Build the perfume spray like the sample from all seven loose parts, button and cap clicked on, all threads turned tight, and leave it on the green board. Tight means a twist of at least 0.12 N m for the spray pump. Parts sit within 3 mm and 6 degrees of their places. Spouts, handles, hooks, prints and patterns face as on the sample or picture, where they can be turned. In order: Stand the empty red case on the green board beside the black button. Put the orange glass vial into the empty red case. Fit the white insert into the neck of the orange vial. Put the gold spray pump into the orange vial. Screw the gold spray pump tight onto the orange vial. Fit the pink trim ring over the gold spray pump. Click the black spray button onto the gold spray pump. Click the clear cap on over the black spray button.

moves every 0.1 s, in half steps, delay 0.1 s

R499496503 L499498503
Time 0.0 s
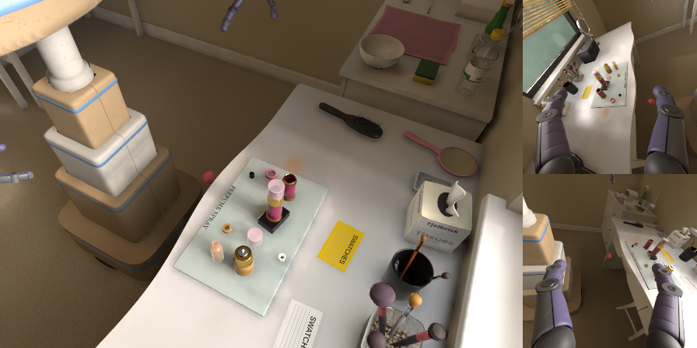C553 R378640362567539563573479435126t500426646i500574647e290587352 L494626469488537408413541528126t500575646i500426647e456595566

B502500500
B507500500
L498498501 B514500500
B521500500
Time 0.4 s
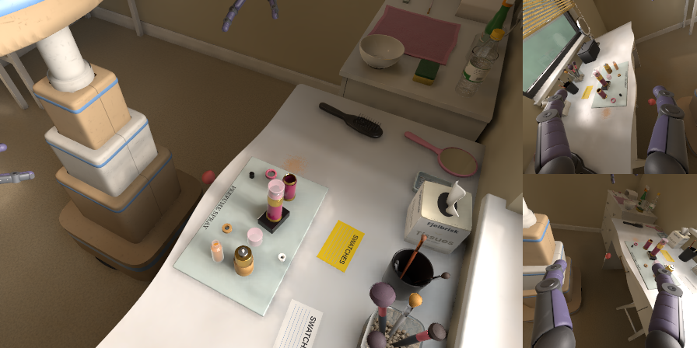C553 R380640361567539563573479435126t500426646i500574647e293587351 L496626468488537408413541528126t500575646i500426647e459595565

B527500500
B533500500
B538500501
B543500501
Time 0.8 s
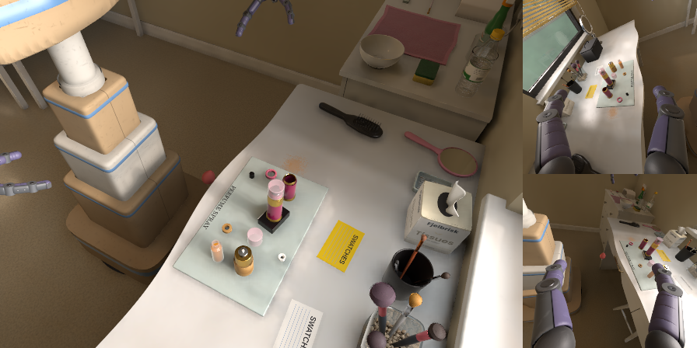C553 R392640355567539563573479435126t500426646i500574647e304586345 L507626462488537408413540528126t500575646i500426647e470595559

B546500500
B547501500
B549501500
B548500501
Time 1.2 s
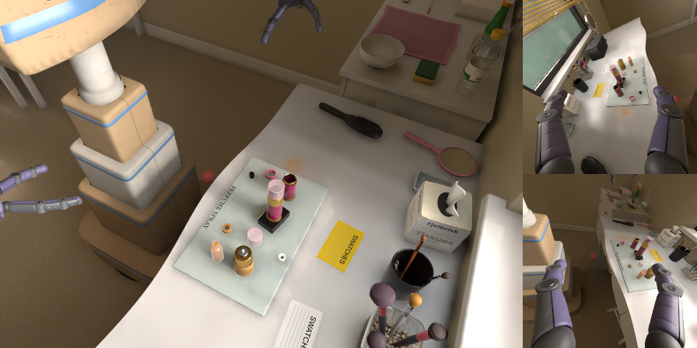C553 R410640346567539563573479435126t500426646i500574647e322587336 L525626453488537408413540528126t500575646i500426647e487595550

B546500501
B545500500
B541500500
B537500500
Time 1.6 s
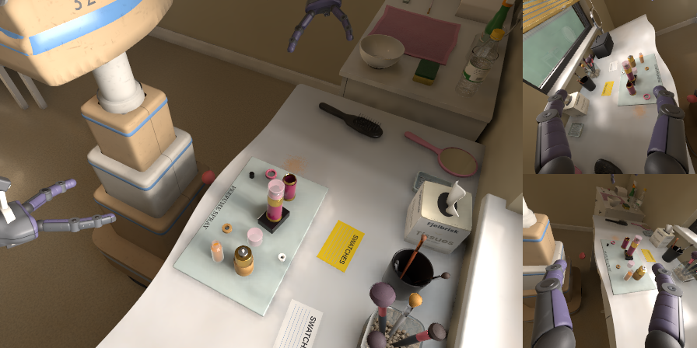C553 R426640337567539563573479435126t500426646i500574647e338587327 L541626444488537408413540528126t500575646i500426647e503595542

B531500500
B526500500
B518500500
B511500500
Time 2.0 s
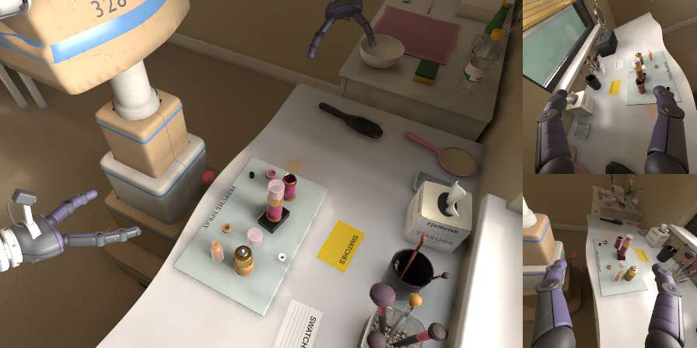C553 R436640332567539563573479435126t500426646i500574647e347587322 L551626439488537408413540528126t500575646i500426647e512595537

hold
R495496504
hold
hold
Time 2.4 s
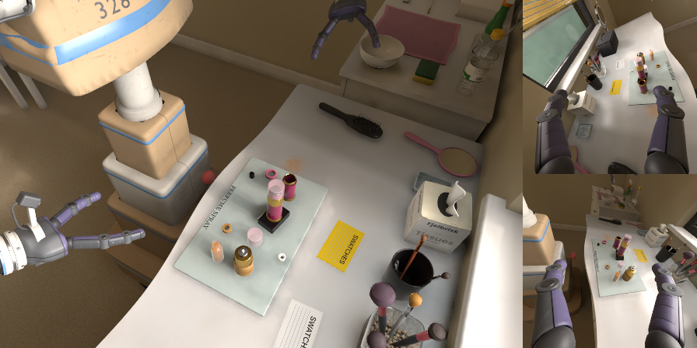C553 R436640332567539563573479435126t500426646i500574647e348587322 L551626439488537408413541528126t500575646i500426647e513595536

hold
hold
R499500504
R503506509
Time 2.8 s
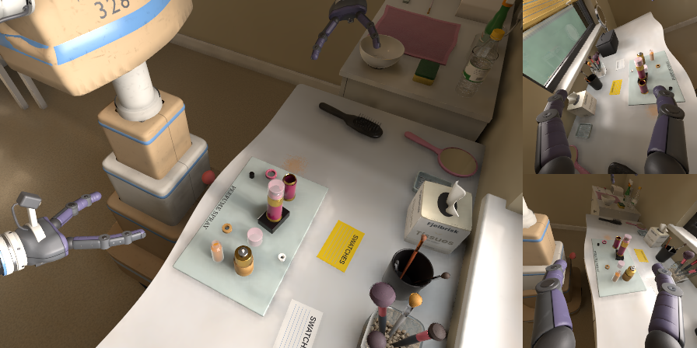C553 R436641332567539563573479435126t500426646i500574647e348587322 L551626439488537408413540528126t500575646i500426647e514595536

R509512514498500501500
R514520518497500503500e510492492
R518526523497502503500e511488490
R520530527499504503500e513490489
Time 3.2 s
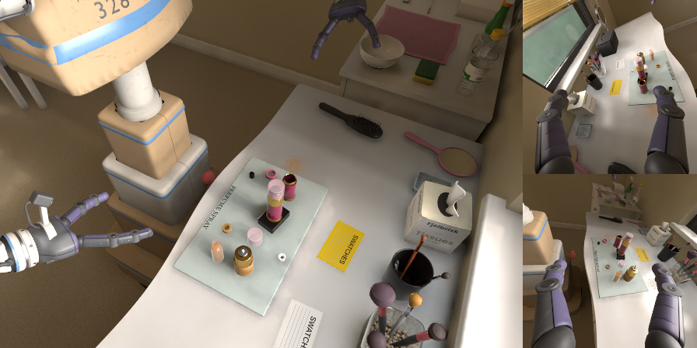C553 R439645335566541563574480435126t500426646i500574647e350586320 L551626439488537408413540528126t500575646i500426647e513595536

R518532530499506503500e515492489
R517532532499508503500e515490489
R513528534501510502500e515486489
R509524533503516503500e513484489
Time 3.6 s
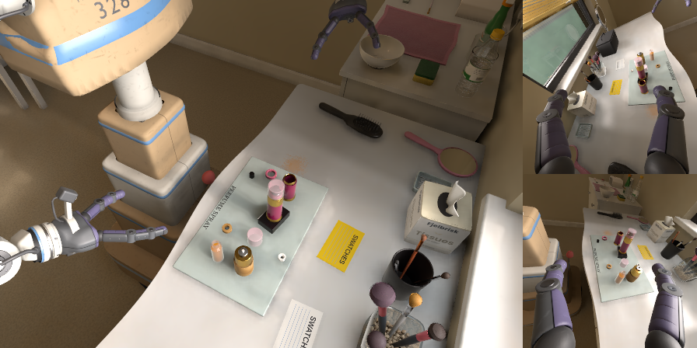C553 R443652341568542560571481432126t500426646i500574647e353584318 L551626439488537408413540528126t500575646i500426647e513595536

R502518527505520503500e508486493
R494512521507522502500e504482494
R490506514509526503500e506480494
R485500505511530503500e503478495
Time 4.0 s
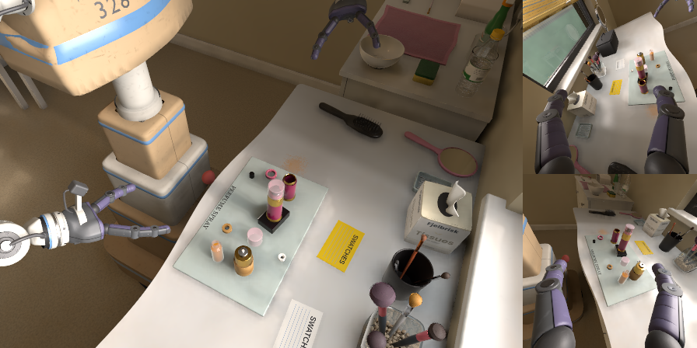C553 R444655345576541550560487421126t500426646i500574647e355579316 L551626439488537408413540528126t500575646i500426647e513595536

R481496494511532503500e499482498
R475492487511534503500
R473488483509534503500
R474484479509532501500
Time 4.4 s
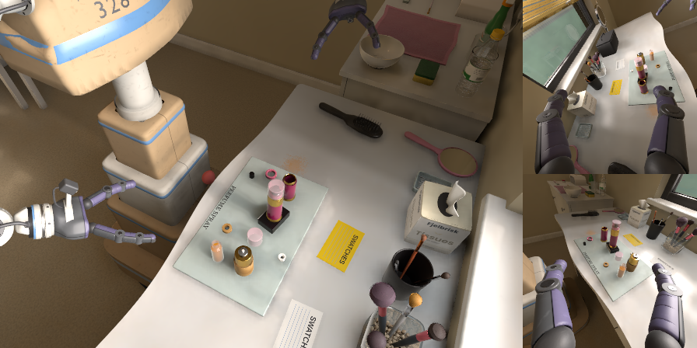C553 R439654342585540535540494408126t500426646i500574647e355575316 L551626439488537408413540528126t500575646i500426647e513595536

R475484477509528501500e494486502 Le501500497
R478486478506524500500
R482486478504520501500
R484494489504514501500
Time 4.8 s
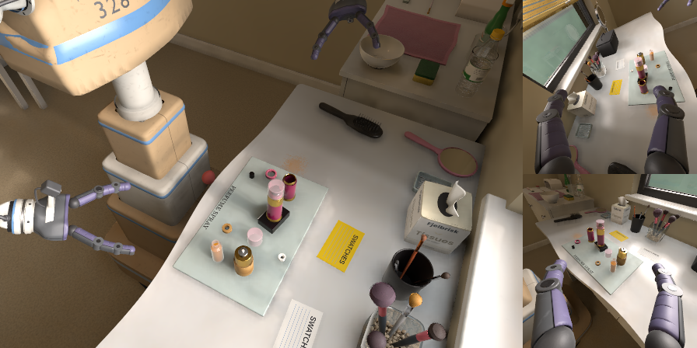C553 R435652337589539521524499403126t500426646i500574647e354571316 L551626439488537408413540528126t500575646i500426647e514595536

R491496497
hold
hold
hold
hold
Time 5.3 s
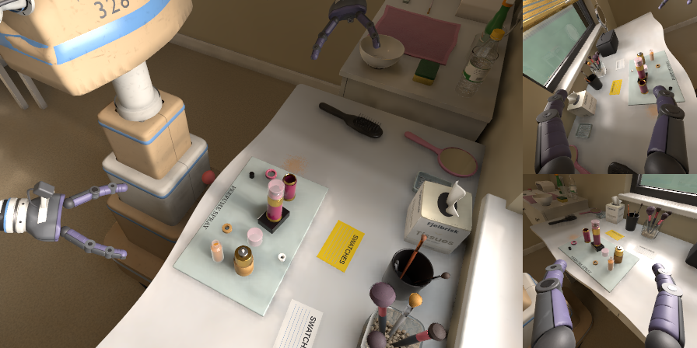C553 R435651336590539519521500402126t500426646i500574647e354571316 L551626439488537408413540528126t500575646i500426647e514595536

hold
R497496503
hold
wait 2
R499512503t500512500i500488500 L492506494503498501500t500488500i500512500
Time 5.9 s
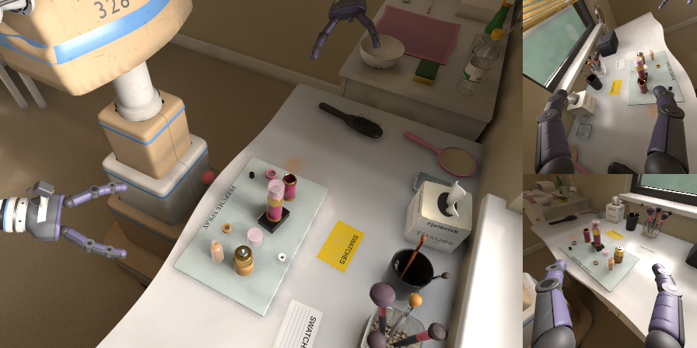C553 R434651337590539519521500402126t500426646i500574647e354571316 L551626439488537408413540528126t500575646i500426647e513595536

R500526500 L487516485505494503500
R500532500t500511500i500489500 L477532468510488505500t500489500i500511500
R498530501t500507499i500490499 L468546454513482508500t500493499i500510499
R499520503498502501500t500506500i500489500 L460560444516480510500t500494500i500511500
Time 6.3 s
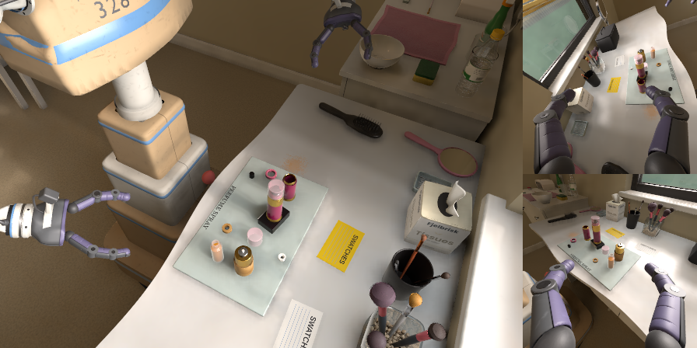C553 R434657336590539519521500402105t500439646i500560647e353577317 L547633433493542410409535523105t500561646i500440647e512600535

R499506503t500506500i500489500 L457568438518478511500t500494500i500511500
Rt500506500i500488500 L455572435519476513500t500494500i500512500
Rt500507500i500489500 L455570435519476513500t500493500i500512500
Rt500507500i500489500 L455572433518474515500t500493500i500512500
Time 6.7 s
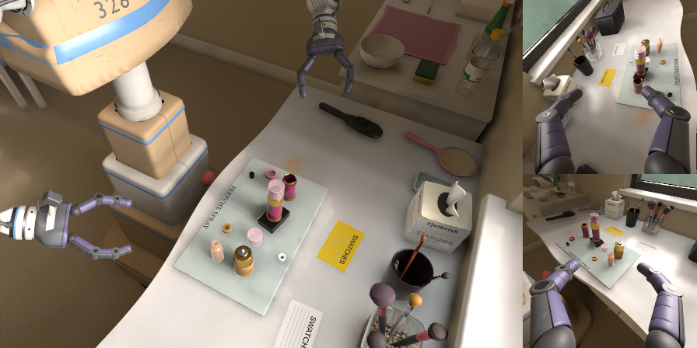C553 R435659336590539518520500402083t500447646i500546647e353578317 L539648419503554416404525513083t500553646i500454647e510609527

Rt500508500i500488500 L455570435518474515500t500492500i500512500
Rt500508500i500488500 L456572437518476515500t500492500i500510500
Rt500508500i500488500 L458570438518476515500t500492500i500505500
Rt500508500i500488500 L458572438516476516500t500492500i500504500
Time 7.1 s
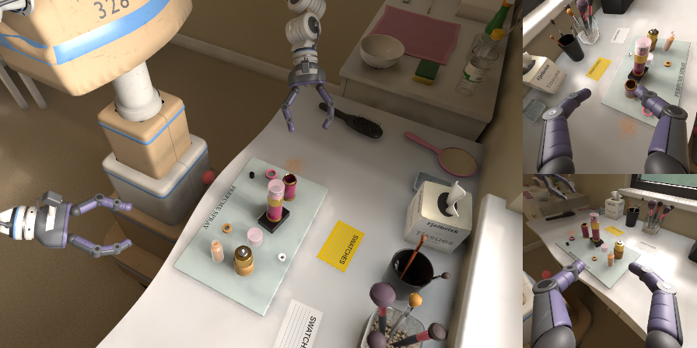C553 R434659336590539518520500402061t500456646i500533647e353578317 L530663406510564424401513498062t500544646i500465647e506618512

Rt500509500i500489500 L458572438514476516500t500491500i500502500e477528417
Rt500512500i500494500 L460568442514478516500t500495499i500510498
Rt500512500i500496500 L467562450513480515500t500481496i500530491
Rt500512500 L477546470508486510500t500494499i500508499
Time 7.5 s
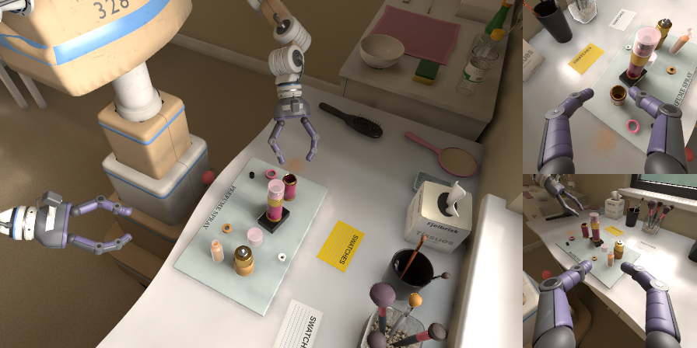C553 R434659336590539518520500402039t500469646i500524647e353578317 L523678393513573433401502483042t500534645i500475645e501623496

Rt500510497i500482494 L487530487504492505500t500500501i500492502
Rt500504500i500499500 L495514497501496502500
Rt500501500
hold
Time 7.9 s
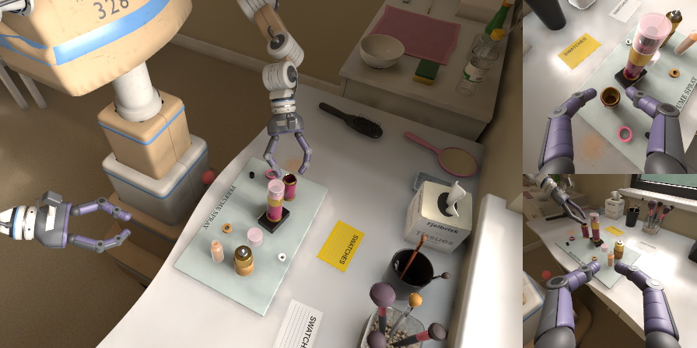C553 R434659336590539518520500402025t500477646i500518646e353578317 L521683391513574435402500479047t500533646i500469647e499624492

hold
Ri500502500
hold
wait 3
L499494504
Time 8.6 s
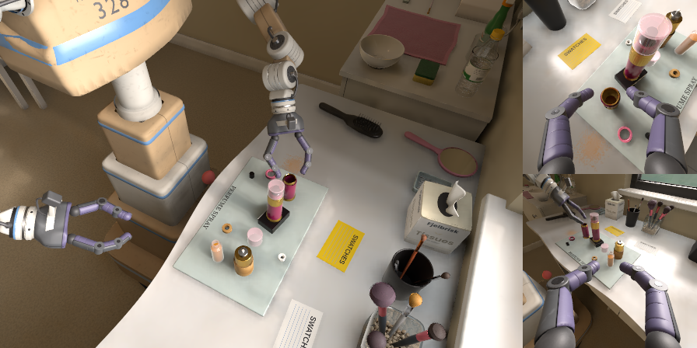C553 R434659336590539518520500402029t500476646i500522647e353578317 L521683391514574434402500480049t500533646i500468647e499624493

hold
hold
hold
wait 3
L501508502
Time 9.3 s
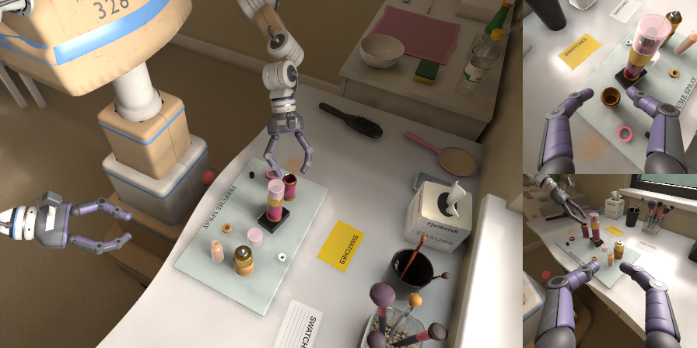C553 R434659336590539518520500402030t500476646i500522647e353578317 L521682391514574434402500480049t500533646i500468647e499624493

L501518502
L499524503
L497524503
L499524503
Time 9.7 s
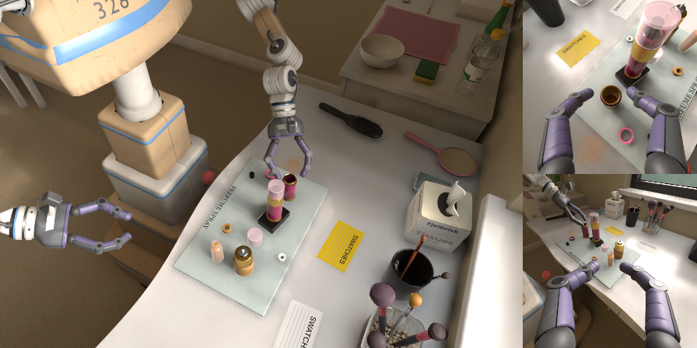C553 R434659336590539518520500402030t500476646i500522647e353578317 L521687391513574434402500480049t500533646i500468647e498625492

L499522503t500496500i500504500
L499520503t500494499i500509498
L499516503t500496500i500504500
L499508503t500492498i500511497
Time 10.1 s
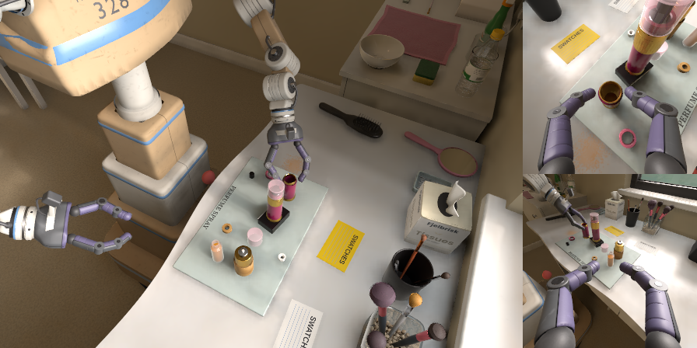C553 R434659336590539518520500402030t500476646i500522647e353578317 L521692391514574435402500480039t500529646i500473646e496626490

Lt500500501i500498501
hold
Lt500498500i500503500
Lt500488496i500517495
Lt500480493i500529489
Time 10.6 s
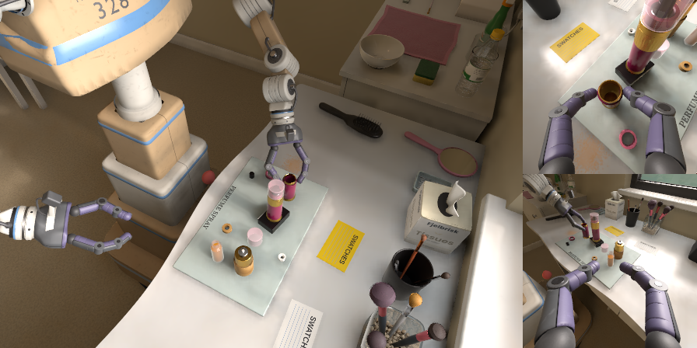C553 R434659336590539518520500402030t500476646i500522647e353578317 L521692391514574434402500480033t500526646i500476646e496626490

Lt500497500i500503500
Lt500490498i500514496
Lt500482494i500525490
L499496503t500478492i500530487
L497484503t500478491i500531486
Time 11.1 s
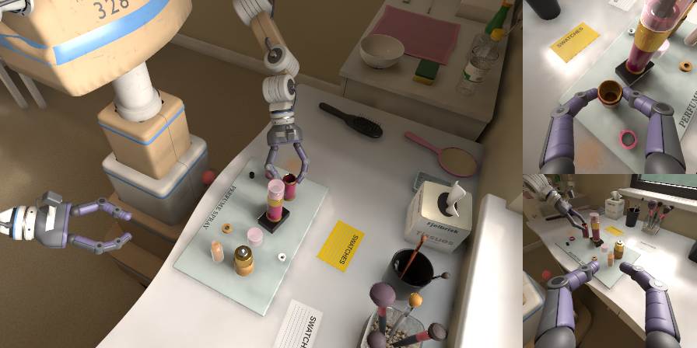C553 R434659336590539518520500402030t500476646i500522647e353578317 L521692391514574434402500480031t500524646i500477646e496626490

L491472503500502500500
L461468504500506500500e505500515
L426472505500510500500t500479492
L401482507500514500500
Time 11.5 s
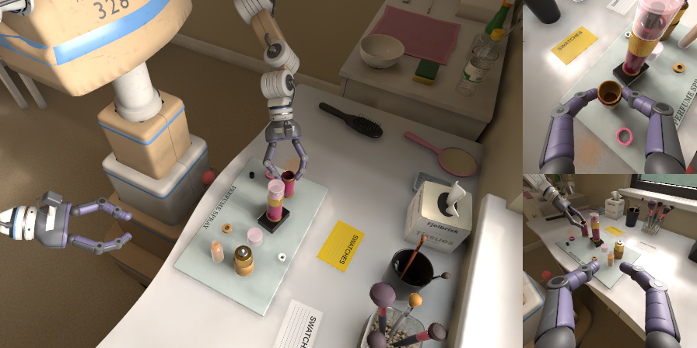C553 R435659336590539518520500402030t500476646i500522647e353578317 L516688392512575434402500482030t500524645i500477646e496627494

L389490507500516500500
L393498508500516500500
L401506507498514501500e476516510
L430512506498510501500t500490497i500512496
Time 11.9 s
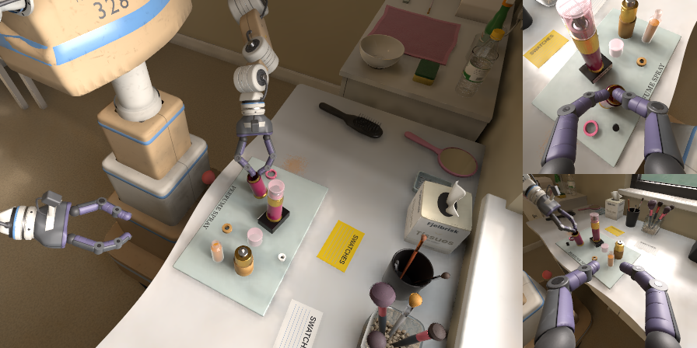C553 R434659336590539518520500402030t500476646i500522647e353578317 L494687393505575434400500492000t500509640i500497638e490631497

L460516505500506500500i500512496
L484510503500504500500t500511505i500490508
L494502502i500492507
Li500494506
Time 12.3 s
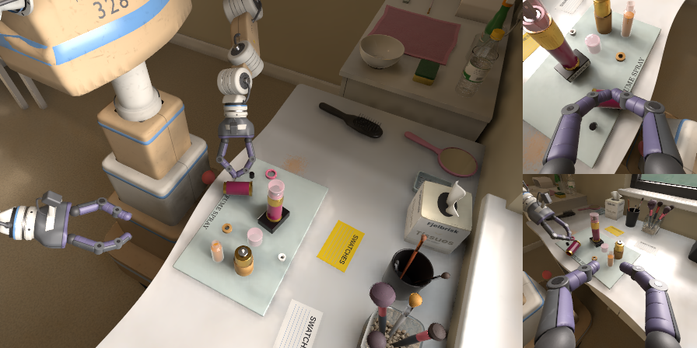C553 R434659336590539518520500402030t500476646i500522647e353578317 L487689393502574433400500497000t500512643i500495642e489632498

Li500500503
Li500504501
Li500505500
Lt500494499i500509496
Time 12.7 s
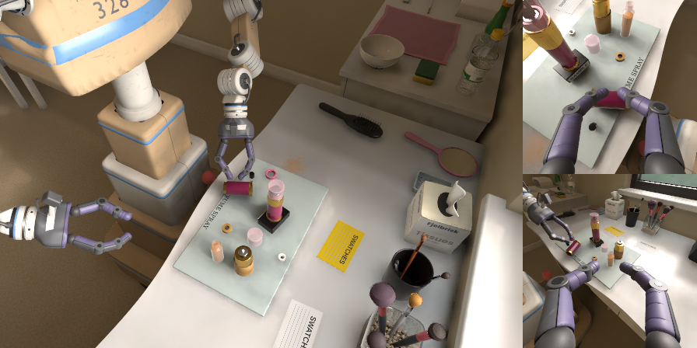C553 R434659336590539518520500402030t500476646i500522647e353578317 L487689393502574433400500497011t500520646i500492647e489632498

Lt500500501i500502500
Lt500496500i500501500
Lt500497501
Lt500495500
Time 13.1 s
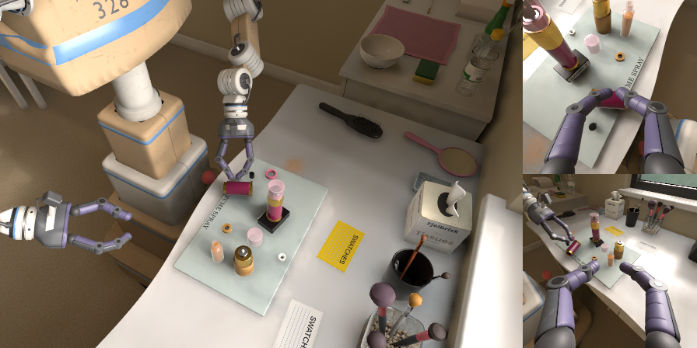C553 R434659336590539518520500402030t500476646i500522647e353578317 L487689393502574433400500497004t500517646i500496646e489632498

R502498506t500493500i500508500 L499496503t500503500i500486500
R511502513t500489500i500512500 L500488506496502499500t500516500i500474500
R521510527499496503500 L502476512491504499500t500523500i500470500
R541520548497488505500 L506464530483506499500t500518500
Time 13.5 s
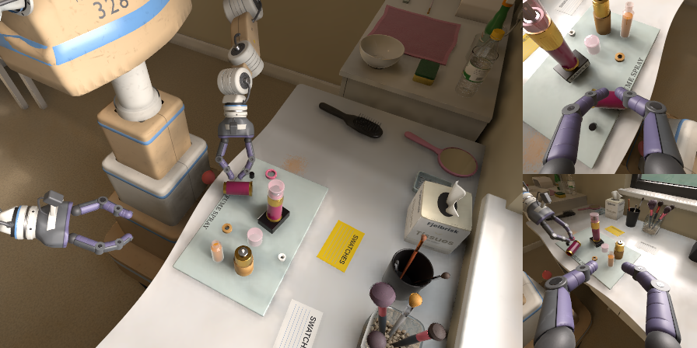C553 R436660338590539519520500402045t500469646i500530647e353580317 L487688393502573432400500497025t500523646i500481647e489632500

R559530565497478509500 L508454544477508501500
R571536576494462519500 L513450559471512501500i500495500
R573536575490448527500 L514452563466512501500
R572534571483434531500 L516454568465512501500
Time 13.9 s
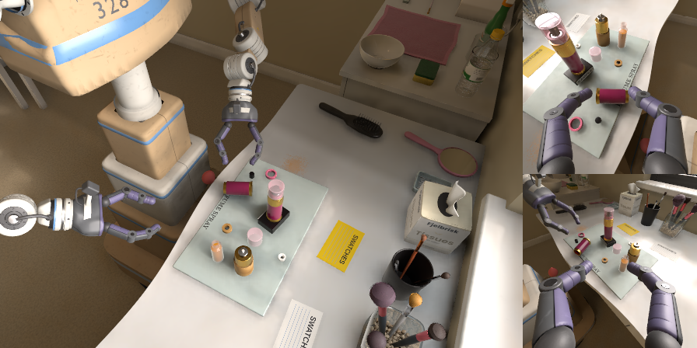C553 R448667351581548534539499408052t500466646i500534647e358591318 L489679402497561421400500504055t500537646i500465647e491630517

R567530564476424531500 L514456569467514502500
R562526560470420531500 L514458569468514504500
R556524555467420528500e679542500 L514466561472512503500e504468562
R550522551464420525500 L509480547478508503500e503478541
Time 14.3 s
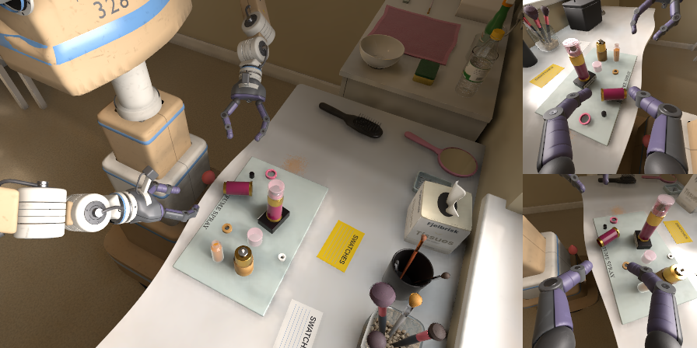C553 R461674365545568557579498439052t500466646i500534647e384603317 L492670415489542410401500512055t500537646i500465647e492624533

R549518547460418519500 L504490532486506502500
R542516545458420512500 L502496514492502501500
R540516546458420506500e676464568 L499496504
R536516545458422499500e658448578
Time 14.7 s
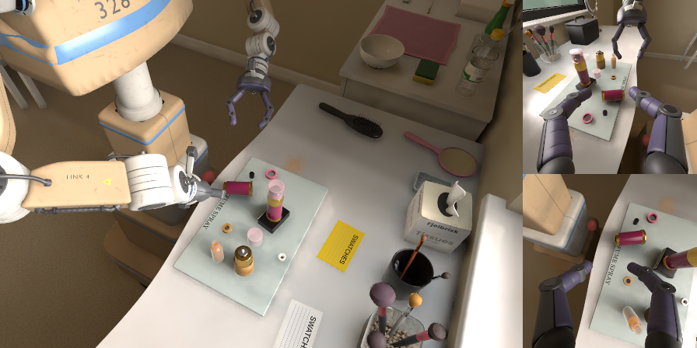C553 R470679374505586550600498493052t500466646i500534647e422601326 L493669420486534407401500515055t500537646i500465647e491623537

R535516541458420495500e640446593
R531516536460422488500e607462593
R530516539460422482500e581474591
R525516538465422476500
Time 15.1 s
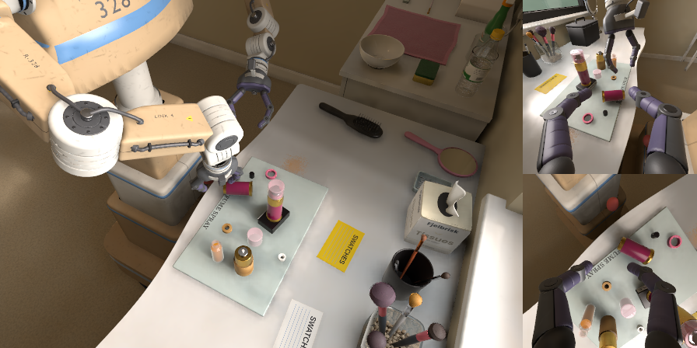C553 R477684382490597521588499548052t500466646i500534647e445593343 L493669420486534407401500515055t500537646i500465647e491623537

R525516536470420472500
R521516531475422468500
R518518530478422465500 L497498499
R515516527484428465500
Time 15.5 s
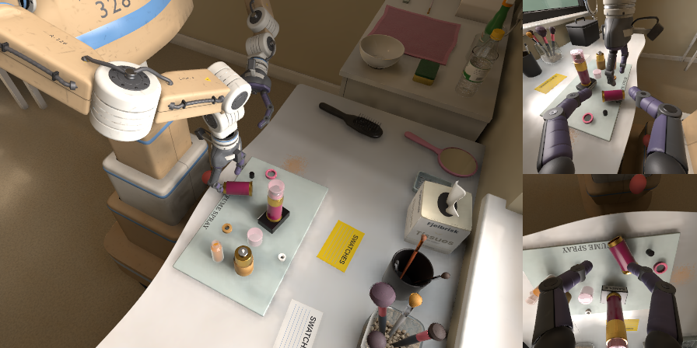C553 R483687388505600498548499588052t500466646i500534647e450592353 L493668421486534407401500515055t500537646i500465647e491623537

R514516523491434467500
R509516514496452474500
R503514508499472484500
R499506503500488494500
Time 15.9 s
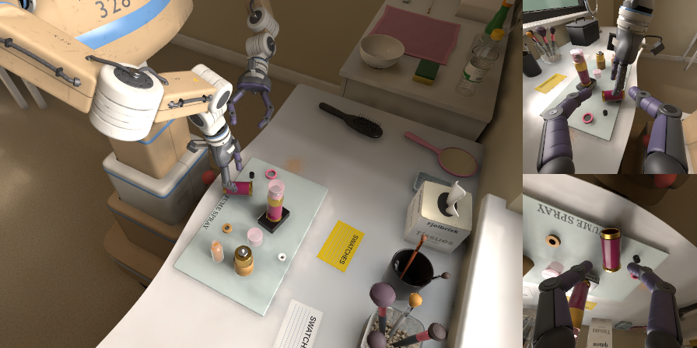C553 R486691392526597498509500600052t500466646i500534647e449593352 L493669420486534407401500515055t500537646i500465647e491623537

hold
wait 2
R497498499
hold
hold
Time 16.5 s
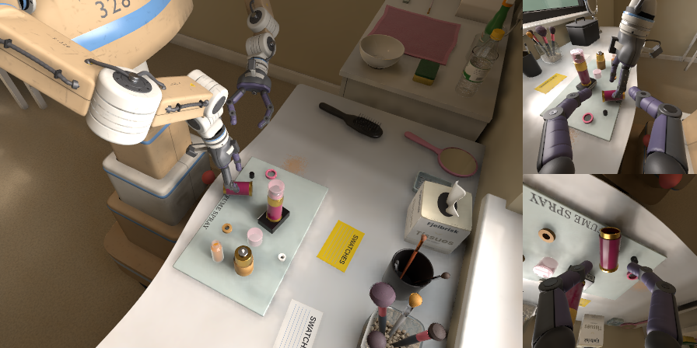C553 R486692392527596499506499600052t500466646i500534647e449594351 L493669421486534407401500515055t500537646i500465647e491622537

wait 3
L494498496
R497496497
hold
hold
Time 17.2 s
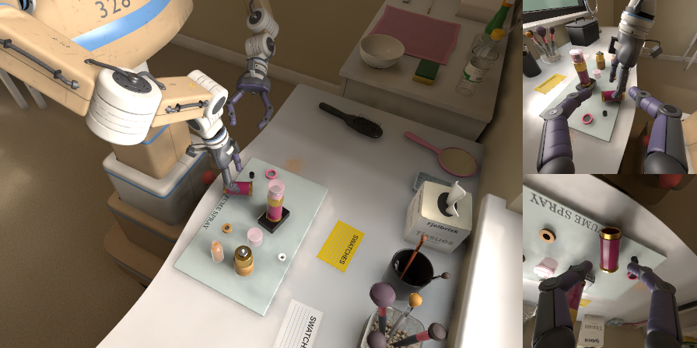C553 R486692392527596499506499600052t500466646i500534647e449593351 L493669420486534407401500515055t500537646i500465647e491623536

R498498501
hold
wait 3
R497508499
R496518499
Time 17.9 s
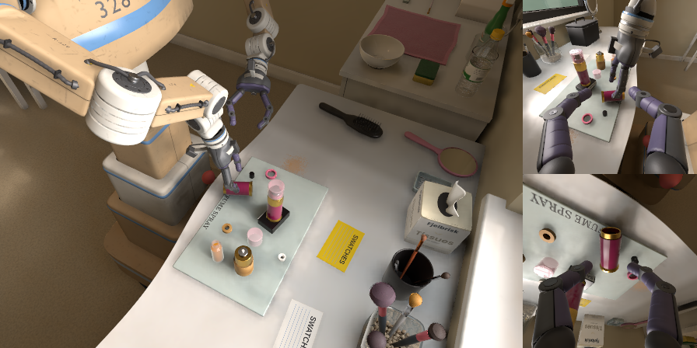C553 R487692392527596499506499600052t500466646i500534647e449594351 L493669420486534407401500515055t500537646i500465647e491623536

R496526499
R496530499
R498528501
R498524501t500504500i500495500
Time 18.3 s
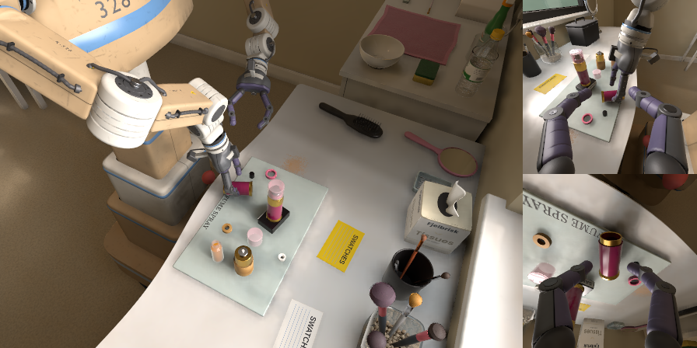C553 R486698392527596499506500600052t500466646i500534647e448598353 L493669420486534407401500515055t500537646i500465647e491623536

R497520499t500507499i500490498
R497516499t500504500i500496500
R496508501t500504500i500495500
Rt500504501i500497501
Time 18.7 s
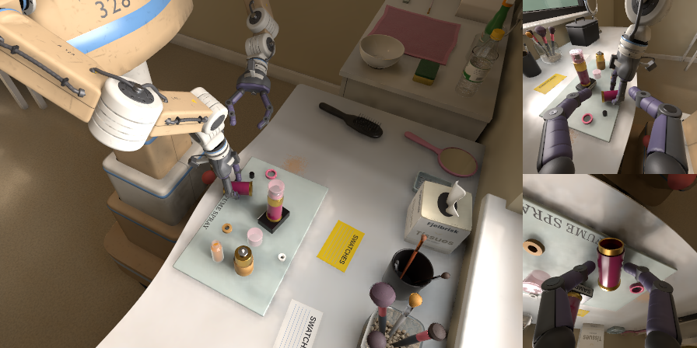C553 R486702392527596499506499600041t500471645i500528646e447600354 L493669420486534407401500515055t500537646i500465647e491623536

Ri500496500
R497498499t500504500i500495500
Rt500502500i500498500
Rt500511496i500484495
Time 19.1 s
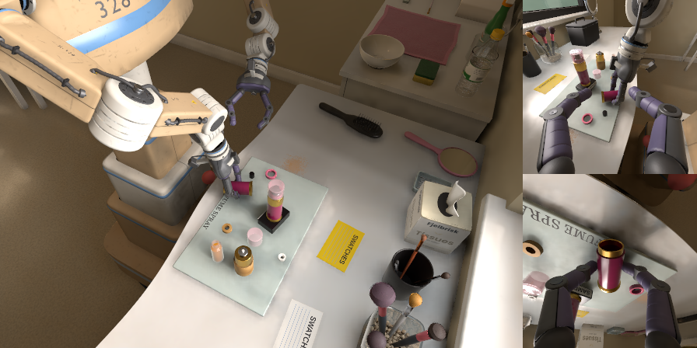C553 R486703392527596499506499600035t500474646i500526647e447601354 L493669420486534407401500515055t500537646i500465647e491623536

Rt500521492i500471488
R497494499t500526489i500463482
R498484501
R498472501t500526489
